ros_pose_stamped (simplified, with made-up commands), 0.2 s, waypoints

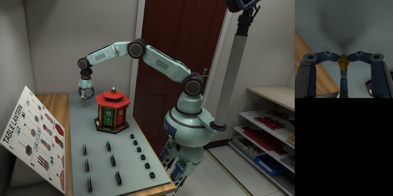R 549 -360 59, 1 -1 -100, -61 79 -1, 24, tips 0 -21 131, 17 10 131, -17 10 131. Base. Camera 664 823 626, -40 -82 -40, -92 38 13
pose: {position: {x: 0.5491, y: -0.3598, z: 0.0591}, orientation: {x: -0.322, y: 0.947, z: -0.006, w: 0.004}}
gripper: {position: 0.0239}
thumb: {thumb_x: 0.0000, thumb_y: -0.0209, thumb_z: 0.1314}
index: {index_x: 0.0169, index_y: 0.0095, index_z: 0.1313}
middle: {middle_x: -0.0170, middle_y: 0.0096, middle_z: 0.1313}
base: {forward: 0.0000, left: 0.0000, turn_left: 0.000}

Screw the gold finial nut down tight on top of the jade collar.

pose: {position: {x: 0.5316, y: -0.3225, z: 0.0956}, orientation: {x: -0.343, y: 0.939, z: -0.004, w: 0.004}}
gripper: {position: 0.0092}
thumb: {thumb_x: 0.0000, thumb_y: -0.0151, thumb_z: 0.1284}
index: {index_x: 0.0083, index_y: 0.0048, index_z: 0.1257}
middle: {middle_x: -0.0084, middle_y: 0.0049, middle_z: 0.1256}
base: {forward: 0.0000, left: -0.0002, turn_left: 0.000}
